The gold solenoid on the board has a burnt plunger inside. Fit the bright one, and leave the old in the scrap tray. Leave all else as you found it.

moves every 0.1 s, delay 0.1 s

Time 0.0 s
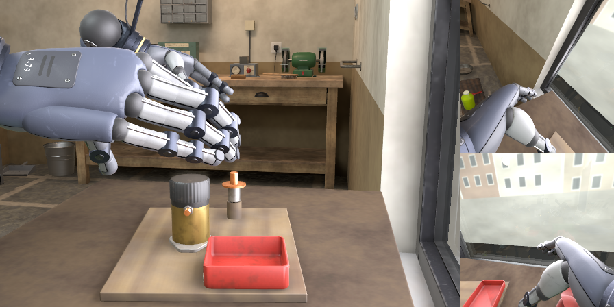C511 R486516360544567559590467470096t515488623i521606624m504606625r487607622l472604602e389543305 L490517496567558453448491415096t515512623i521394624m504394625r487393622l472396602e419520565

hold
R500498500 L500498500
R500492500e500492500 L500492500e500492500
R500484500e500484500 L500484500e500483500
R499477500e501478500 L499477500e500479500
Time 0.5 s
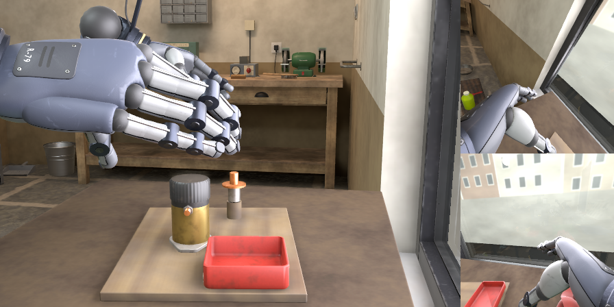C511 R486513360544567559590467470096t515488623i521606624m504606625r487607622l472604602e389541304 L491515495566558453448491415096t515512623i521394624m504394625r487393622l472396602e419519565

R499473500e502475499 L499473500e502477499
R500474500e501475499 L500475500e501477499
R501478500e500477500 L501477500e500477500
R500479500e499479500 L500479500e499478500
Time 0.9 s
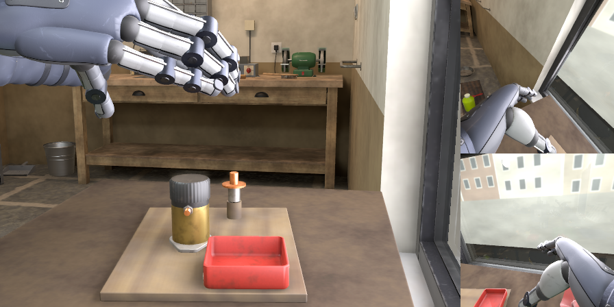C511 R486502360544567559590467470096t515488623i521606624m504606625r487607622l472604602e390531304 L490504496566558453448491415096t515512623i521394624m504394625r487393622l472396602e419509564

R500479500e500479500 L500478500e500478500
R500479500e500479500 L499479500e500479500
R500481500e499480500 L500481500e499480500
R500485500e498484502 L500485500e498482501
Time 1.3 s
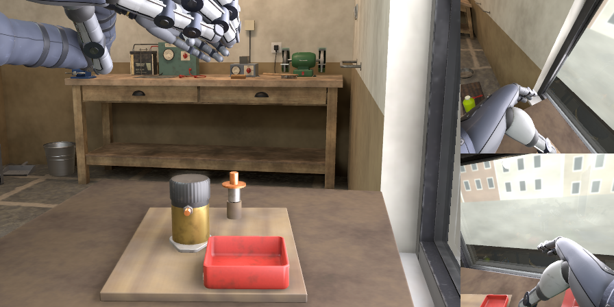C511 R486493360544567559590467470096t515488623i521606624m504606625r487607622l472604602e390521304 L490495496567558453448491415096t515512623i521394624m504394625r487393622l472396602e419499564

R499492500e498491502 L500492500e498489501
hold
R500500500
hold
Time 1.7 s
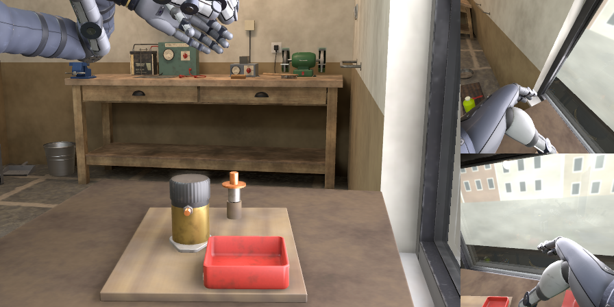C511 R486491360544567559590467470096t515488623i521606624m504606625r487607622l472604602e389517305 L490492495567558453448491415096t515512623i521394624m504394625r487393622l472396602e419494565

hold
hold
B494500506
B480500518
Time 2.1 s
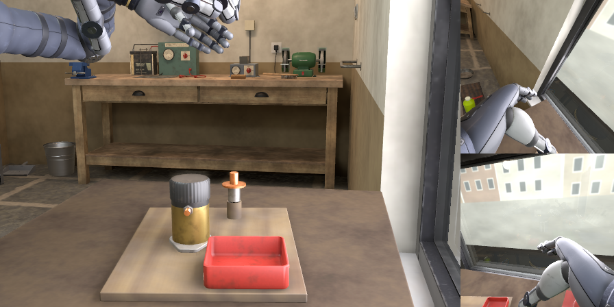C511 R486490360544567559590467470096t515488623i521606624m504606625r487607622l472604602e389517305 L490492496567558453448491415096t515512623i521394624m504394625r487393622l472396602e419495565

B465499532
R494497502 L493497502 B457498540
L493497502 B459499538
B470499526
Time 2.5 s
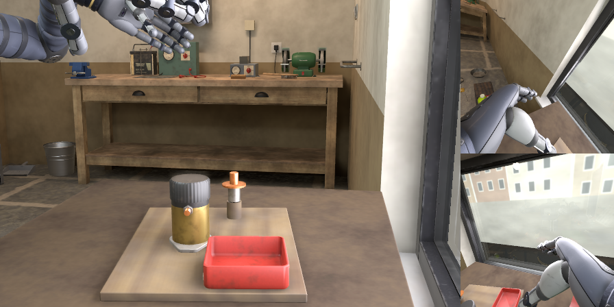C511 R478490371538567563592467479096t515488623i521606624m504606625r487607622l472604602e387517305 L468491506571558460456492410096t515512623i521394624m504394625r487393622l472396602e395495567

R505502498 B487500511
L508503498
hold
hold
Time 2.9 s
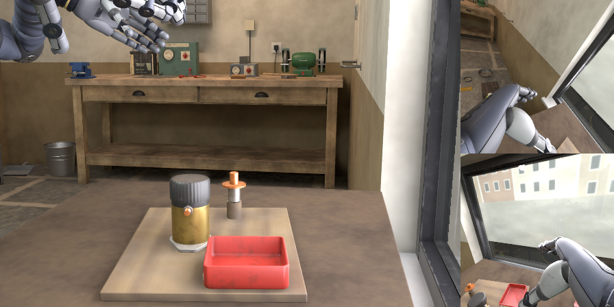C511 R475491373536567565593467482096t515488623i521606624m504606625r487607622l472604602e386517306 L462492508572558462459491409096t515512623i521394624m504394625r487393622l472396602e381495568

R496498500
hold
hold
hold
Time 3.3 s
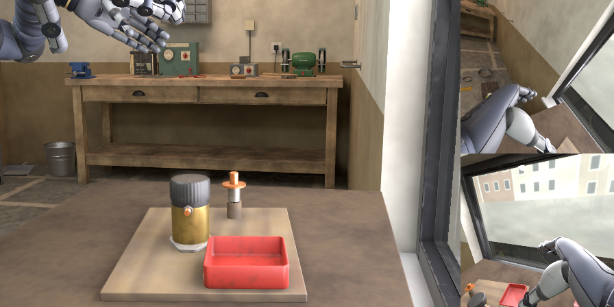C511 R474490373537567565593467482096t515488623i521606624m504606625r487607622l472604602e385517306 L461492508572558462459492409096t515512623i521394624m504394625r487393622l472396602e382495568

hold
L499499500
hold
Rr500499500 L500500500
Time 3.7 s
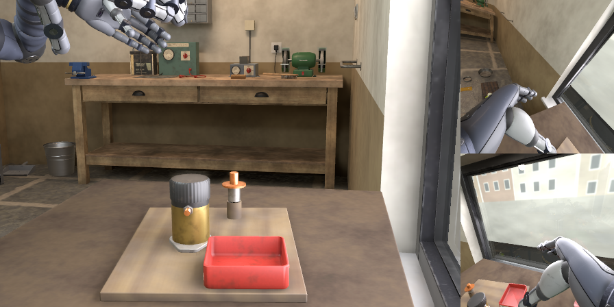C511 R475490373536567565593467482096t515488623i521606624m504606625r487607622l472604602e385517306 L461492508572558462459491409096t515512623i521394624m504394625r487393622l472396602e382495567

Ri501500500m501500500r500480501l501492504
Ri502500500m502500500r501448487l503463506
Rr502436457l507439486
Ri502500500r502456447l507444457
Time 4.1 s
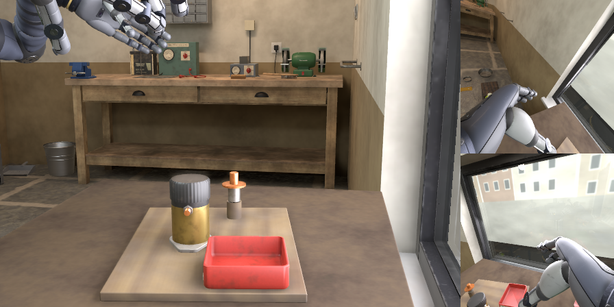C511 R475490373536567565593467482096t515488623i522605624m505606625r488570618l473582609e385517306 L461492508572558462459491409096t515512623i521394624m504394625r487393622l472396602e382495568

Rr502484459l505471452
Rr501498485l501495470
Rr500500498l500501492
Rr500500498l500500498
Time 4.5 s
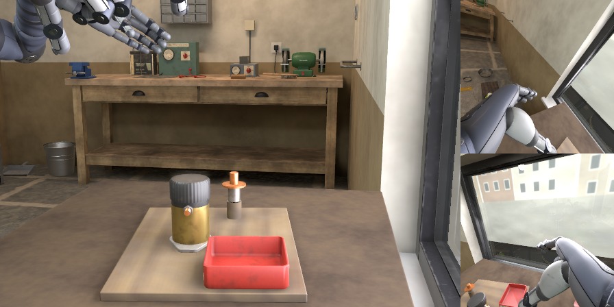C511 R475490373536567565593467482096t515488623i524605624m506606625r490540569l479538561e385517306 L461492508572558462459491409096t515512623i521394624m504394625r487393622l472396602e382495568

Rr500500498 Lr500502500
Rr500500498 Li501500500m501500500r500520501l501508504
Rr500500498l500501499 Li502500500r501552487l503537506
Lm502500500r502563458l507561486
Li502500500r502544447l507556457
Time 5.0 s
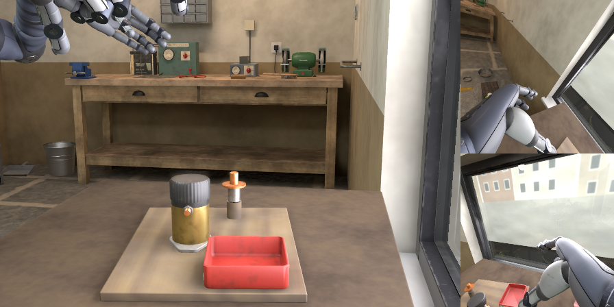C511 R475490373536567565593467482096t515488623i524605624m506606625r490540567l478539560e385517306 L461492508572558462459491409096t515512623i522395624m505394625r488430618l473418609e382495568

Lr502516459l505529452
Lr501502485l501505470
Lr500500498l500499492
R500502501t500504501i500493501m500496500 Lt500496501i500506501m500504500r500500497l500499497
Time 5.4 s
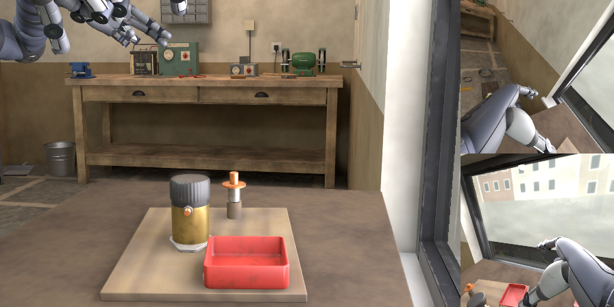C511 R475490373536567565593467482096t515488623i524605624m506606625r490540566l478539560e385517306 L461492508572558462459491409096t515512623i524395624m506394625r490460570l479462561e382495568

R502510503502503501500t500505501i500492501m500495500 L501503497500501500500m500505500
R504520507504506502500t500504501i500493501 L502507493500503500500t500496501m500505500
R507530513506509503500t500506501m500495500 L503511489500504500500t500496501m500501500
R508536518508511505500i500499500m500495500 L505513487499505500500t500491502i500504501m500503501r500500498l500500499
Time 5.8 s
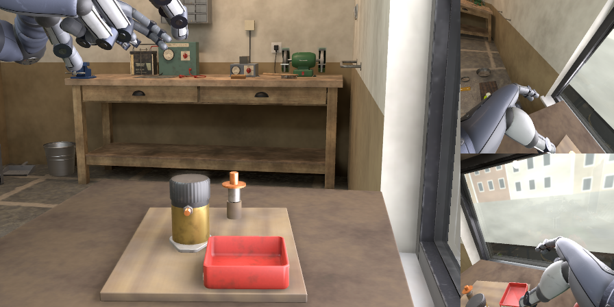C511 R476496376539565565592470475092t515492624i524597626m506602625r490540566l478539560e385519306 L462494506571558460457492410093t515508624i524401625m506399625r490460567l479461559e382495567

R509536523508512507500t500507501i500497500m500497500r500500499l500500499 L506516485499506499500t500497501i500501500m500501500r500500499l501500500
R509531526507512509500t500501500i500500499m501498500l501500500 L506519482499507499500t500494501i500503501m500504500r500500498l500500499
R507524526505511510500t500506501i500497500m500496500l501500499 L506521480499507500500t500492501i500504501m500505500r500500497l501500497
R506519524504511510500t500499499i500502500m500499500l500500501e537498509 L506522479499508500500
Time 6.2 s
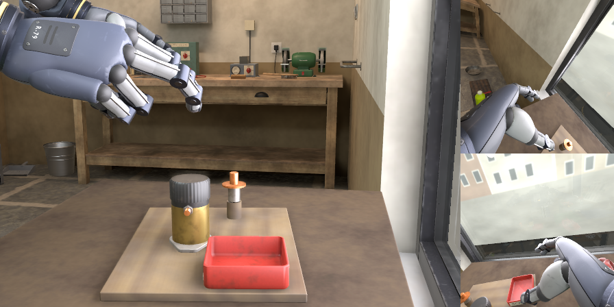C511 R480511386543563565589484457084t515498625i524595625m506598625r490540566l479539559e389520308 L464501499567557453448491415085t515502626i524403626m506401625r490460565l479461559e383500566

R506517524502511511500e544517523 L506522479499508499500t500506499i500497499m500498500r500500502l500500502
R506515528501510512500e550526536 L506522479499508498500t500509498r500500502l500500502
R506512532499509514500 L506522479499508499500
R506510533497510515500t500499500 L506522480499507499500r500500501l500500501
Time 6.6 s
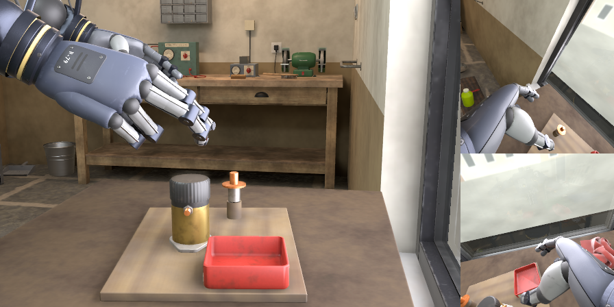C511 R483518397542568560582500443085t515497624i524597625m506597625r490540566l478539560e408525317 L467511489562556445438491422087t515504625i524402626m506401626r490460565l479461559e385506563

R505507533495510515500r500500501l501500500 L506522479499507498500e504512494
R504505531494510514500 L506522479499507498500
R502504528494509512500e542481536 L505521479499508498500
R502503526494508511500e540450513 L504521479499507498500
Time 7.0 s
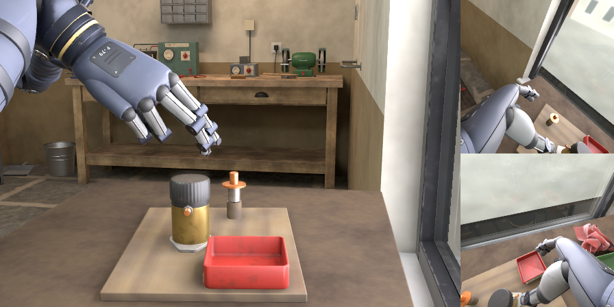C511 R484522410534580549571512431085t515497624i524597625m506597625r490540566l479539560e430529340 L469520480557554437430491429090t515506624i524401625m506401625r490460566l478461559e387512560

R502502522493508511500e538430505 L505521479499507497500
R502503520493509511500e532431511 L506522479499507497500
R502504521492509512500e527438522 L505523479499507497500
R503503523491510512500e523444532 L505522479499507497500
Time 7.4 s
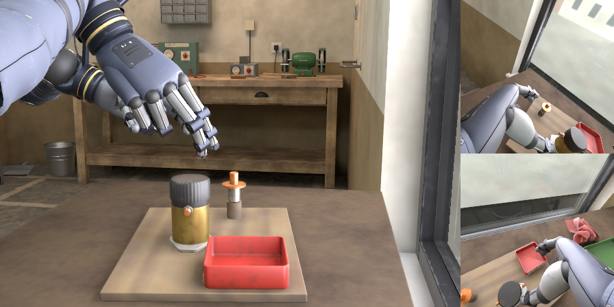C511 R485524420527589536559514421085t515497624i524597625m506597625r490540566l479539560e446505346 L472530470552551431423493437090t515506624i524401625m506401625r490460566l478461560e389518557

R503503522490511512500 L506522479499507497500
R502504522490511512500e513459541 L507522479499507497500e502509494
R501506521491511511500e509462542 L507521479499506496500e503516488
R501507519491512510500e506471544 L506520481499506496500
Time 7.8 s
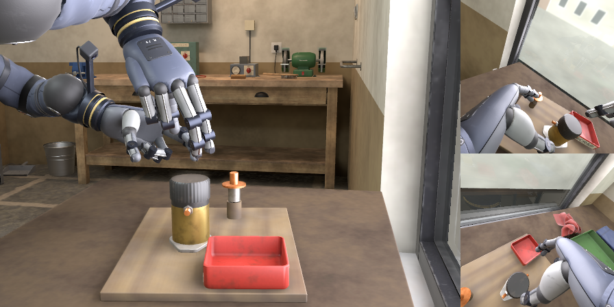C511 R486526429515597519542511410085t515497624i524597625m506597625r490540566l479539560e455484362 L474539461546547425416496446090t515506624i524401625m506400625r490460566l478461560e390524552

R500510517491511510500e503480542 L505518483499505497500
R501511515491511509500e500485538 L506514486499504498500
R500513510493509506500e500494532 L505511489500503499500
R500513506495507504500e500501523 L504508491500502499500
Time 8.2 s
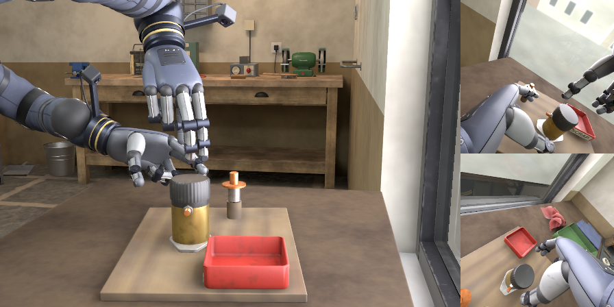C511 R486530435503600504525503403085t515497624i524597625m506597625r490540566l479539560e456474381 L477547453543544421412499452090t515506624i524401625m506400625r490460566l478461560e391531547

R499509503497504503500e499500512 L502505495
R499504501499501501500e500501505 L500502498
hold
hold
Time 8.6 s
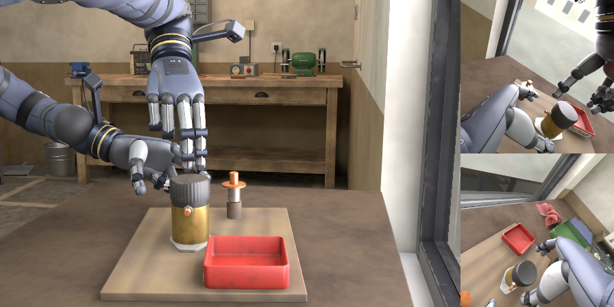C511 R485533436500600500520500402085t515497624i524597625m506597625r490540566l479539560e456474387 L478548452542544421412500453090t515506624i524401625m506400625r490460566l478461560e392532545

R501505499t500504500i500497500m500497500 L503504494t500496500i500504500m500503500
R501510498t500506500i500495500m500495500e500499501 L507508487t500494500i500505500m500510500
R502513498t500506500e499495502 L511512482i500505500m500505500
R502514498t500504500i500495500m500496500e499494504 L512513479t500495500i500505500m500505500
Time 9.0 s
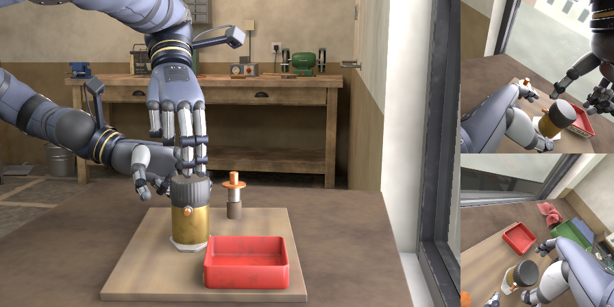C511 R486536436500600500520500402078t515501624i524593625m506593625r490540566l479539560e456474387 L480551448542544421412500453080t515501624i524405625m506406626r490460566l478461560e394534543

R501514499t500507500m500497500r500500499l500500499e499496503 L511512479i500502500
R500512500t500501500i500498500e499497503 L510511481t500487501i500506501m500507500r500500498l501500499
R500509500 L508509485t500496500i500502500m500502500r500500499l501500500
R500507500 L505506489t500488500i500507500m500506499r500500498l500500498
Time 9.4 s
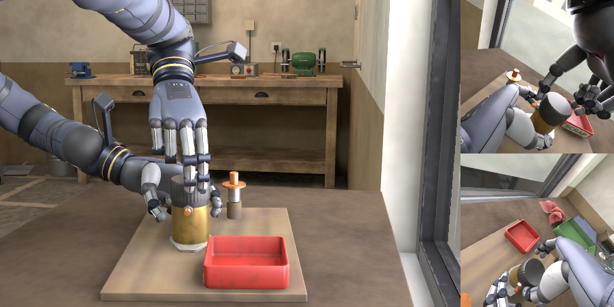C511 R486542436500600500521500402069t515506624i524590625m506590625r490540566l479539559e456472388 L485556439542544421412500453068t515493625i524410626m506411626r490460565l479461559e398538534

R499504500r500500501 L503503494t500505500i500499500m500498500r500500501l500500501
Lt500505500
Li500497500
R500500500
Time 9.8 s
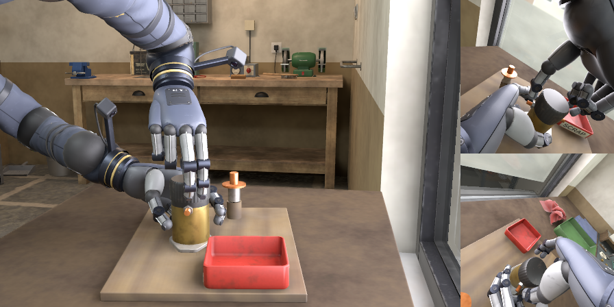C511 R486544436500600500521500402071t515504624i524590625m506590625r490540566l479539559e456473389 L486557437542544421412500453069t515494625i524411626m506411625r490460566l479461560e399539530

Rt500505500i500496500m500496500 Lt500498500i500502500m500504500
Rt500513500i500488500m500488500 Lt500490500i500510500m500512500
Rm500488500 Li500510500
Rt500512500i500488500m500488500 Lt500491500i500510500m500512500
Rt500498500i500488500m500492500 Lt500502500i500511500m500512500
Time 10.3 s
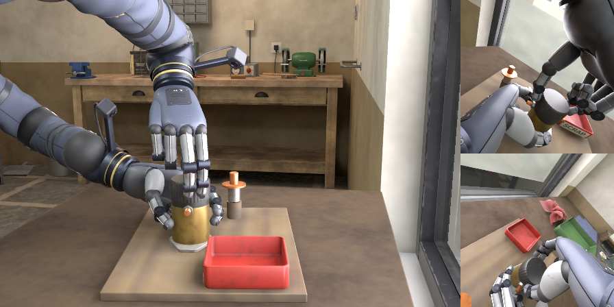C511 R486544436500600500521500402054t515512624i524580626m506580625r490540566l479539559e456473389 L486557437542544421412500453055t515489625i524418626m506419626r490460566l479461560e399539530

Rt500511499i499496499m500495498r500501498 Lt500504500i500512500m500512500
Rt501525496i499492498m500490497r500500497l500500497 Lt500501499i500503499m500501499
Rt502537491i498489497m500487495 Lt501485499i499502499m500503498r500500498l500500498
Rt503534492i499487498r500500497l501500497 Lt501473495i499508497m500510495r500500497
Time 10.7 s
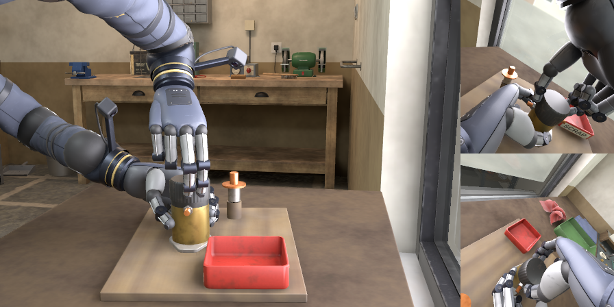C511 R486544435500600500521500402050t515512624i524577625m506578625r490540565l479539559e456473389 L486557438542544421412500453048t515491625i524428626m506427626r490460566l479461560e399539530

Rt503535491i499484497m500482495r500500497l501501498 Lt502467493i498514496m500516494l501500497
R500499499500499500500r500500497l501501498 Li499515496r500500497l501499497
R500499499500496500500i498483497r500500497l500500498 Lt502467492i498518495m499520493r500500497
R500500499500492500500r500500497l500500498 Lr500500497l501500498
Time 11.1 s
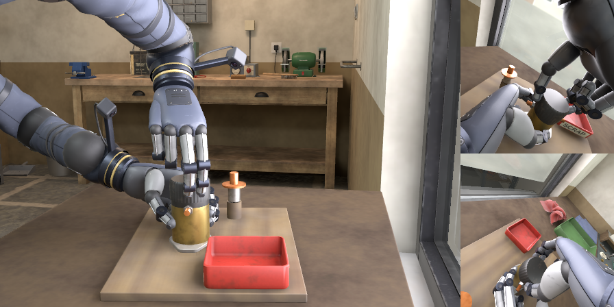C511 R486544436500600500521500402049t516514624i524577625m506578625r490540561l479540555e456473389 L486557437542544421412500453044t515486624i523427625m507426625r490460563l479461557e399539530

R500500499500488500500 Li498518496r500500497l500500498
R500499500500484500500t500534491m500483495r500501498l500501498 Li499517496m500519494l500500498
R501499500500478500500 Lm500518494r500499497l500500498
R501500500500473500500
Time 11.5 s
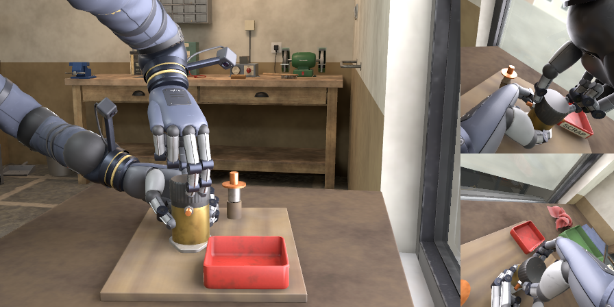C511 R486544435500600500537500407049t520514625i523577625m506577625r490540559l479540553e456472386 L486557437542544421412500453044t516487625i523428625m506428625r490460560l479460554e400539530

R500500500500468499500t496534491r499501498l500501499e498489481 Ll500499498
R501500500500462499500
R501500500500454500500 Lt500465491i498516496r499499499
R501499500500448500500i499485497r500502499e493490458
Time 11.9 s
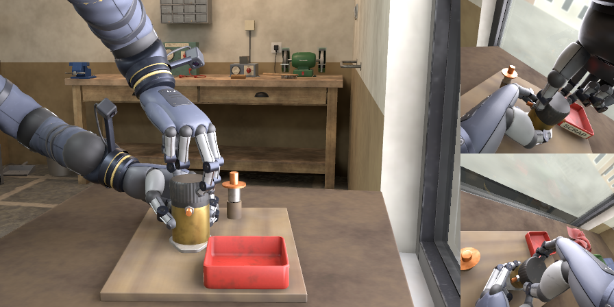C511 R486544436500600500575500434049t517513624i523576625m506577625r490541557l478542551e455468378 L486557437543544421412500452044t516487625i524428625m507428625r491459558l479459552e400540530

R500500499500446500500
R500500499500445500500e488497453 Lr500499499l500499499
R500500499500445500500
R500500499500447499500e486499461
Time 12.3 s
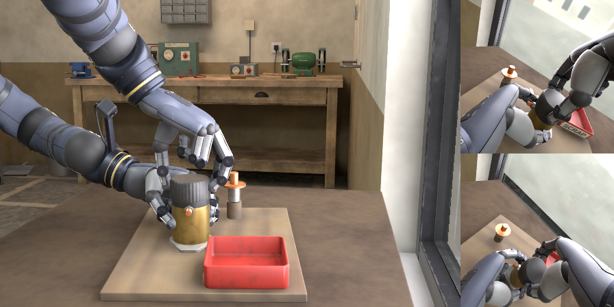C511 R486544436499600500600501507049t515513624i524576625m506577625r490543556l478542551e451465359 L486557437542544421412500453044t516487625i524428625m507427625r490458557l478459551e400540530

R500500499501456500500e489494476 L499499500
R501500499500464500500
R501500499500468500500
R501500499500470500500e497499495
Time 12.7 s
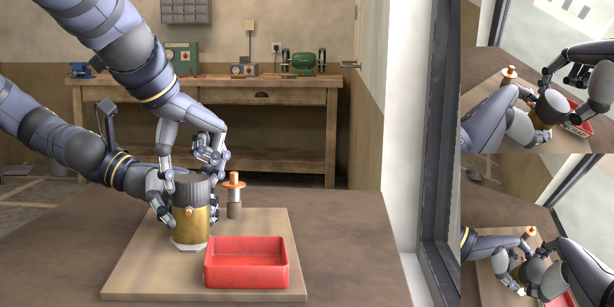C511 R486543436500600499573500568049t515513624i524576625m507578625r490543556l478542551e447464348 L486557437542544421412500453044t516487625i524428625m507427625r490458556l478458551e400539530

R502500499501472500500e499503497
R502500499501473500500
R502500499500474500500
R502500499500471500500
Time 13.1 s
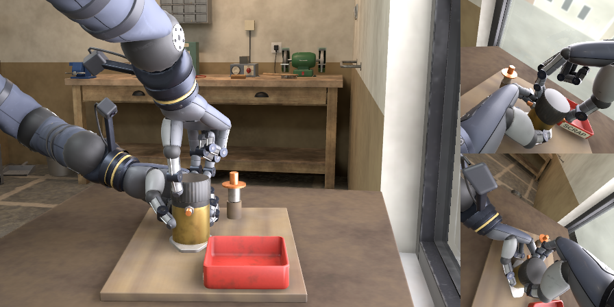C511 R485543436500600500538500592049t515513624i524576625m507578625r490543556l478542551e447466346 L486557437542544421412500453044t516487625i524428625m507427625r490458556l478458551e400540530

R502500499500465500500
R501500500500460501500e510528514
R501500500500455501500
R501500500500449500500e515518537
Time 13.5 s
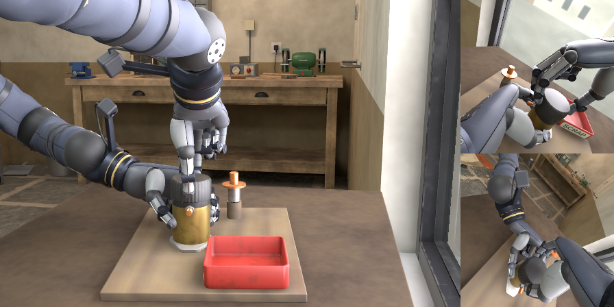C511 R486543436500600500489501599049t516513624i524576625m507578625r490543556l478542551e449479347 L486557437542544421412500453044t516487625i524428625m507427625r490458556l478458551e400539530

R501500500500446500500
R501500500500446501500e514508553
R501500500500446501500
R501500501499445500500e506500558
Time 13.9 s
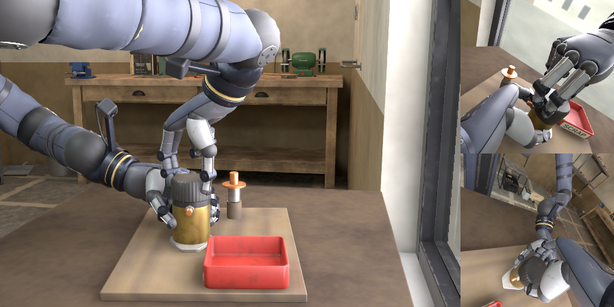C511 R485543436500600500423500563049t516514624i524577625m507578625r490543556l478542551e455485365 L486557437542544421412500453044t516487625i524428625m507427625r490458556l478458551e400539530

R500500501499445500500
R500500501499446500500
R500500501499455500500e497495535
R500500501499466500500
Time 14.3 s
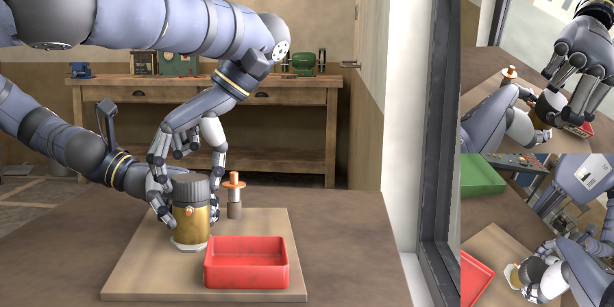C511 R486543435500600501401500488049t515514624i524577625m507579625r490543556l478542551e457485387 L486557437542544421412500453044t515487625i524428625m507427625r490458556l478458551e400539530

R500500501500480500500
hold
hold
R499499501t502529494i498486498m499485497
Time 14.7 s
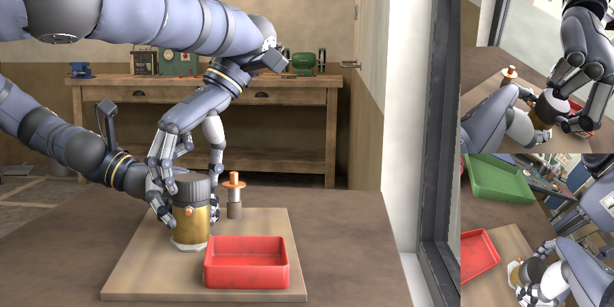C511 R486543435500600501410500456049t515514624i524577625m507579625r490543556l478542551e456484393 L486557437542544421412500453044t515487625i524428625m507427625r490458556l478458551e399539530

Rt501512499i499494500m500493499
R500498501t500499500i500501500m500501500
R500498501500502500500t500498500i500502500m500502500
R499498501500511500500t500497500i500503500m500503500
R499499501500523500500t500496500i500503500m500503500
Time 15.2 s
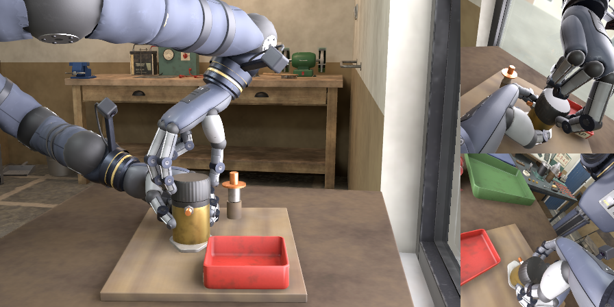C511 R486543435500600500410500457053t515513624i524579626m506581626r490543556l478542551e456484393 L486557437542544421412500453044t515487625i524428625m507427625r490458556l478458551e399539530

R500500500500538500500t500491500i500509500m500509500r500499504l500498502e503502477
R500500500500549500500t500494500i499509500m500506500l501498503
R500499500500554500500i499505500m500503500r500498507l501498506e500501451
R499499500501556500500
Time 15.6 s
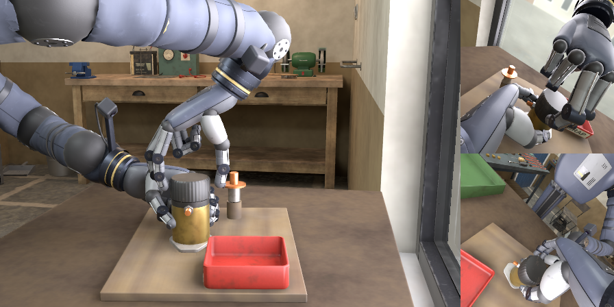C511 R486543436500600500400500508068t515505624i524587626m506588626r490542559l478540553e457485384 L486557437542544421412500453044t515487625i524428625m507427625r490458556l478458551e399539530

R499499499501556500500t500501500r500500503e492497441 Le500501500
R499499499501555500500r500500502l500500502
R499499500501555500500r500500502l500500502e485489448
R499500500501555500500
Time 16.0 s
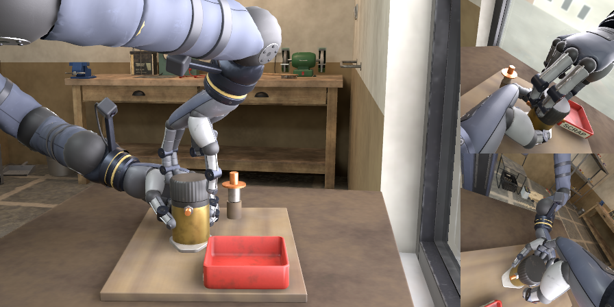C511 R486543436500600499438501579068t515505624i523588626m506588626r490541563l479539558e454484360 L486557437542544421412500453044t515487625i524428625m507427625r490458556l478458551e399539530

R499500500501549500500e486480468
R499499500501542500500r500499501e488472480
R500499501500537499500e491464493
R499500501500532500500
